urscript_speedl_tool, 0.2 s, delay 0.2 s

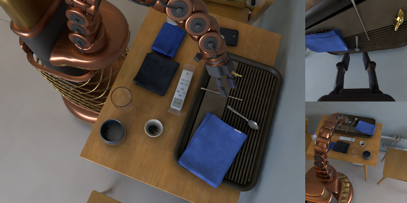R 259 858 345, 42 79 -45, 67 6 74, 37. Camera 999, -1 94 33, 100 1 0

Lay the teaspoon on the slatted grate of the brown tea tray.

halt
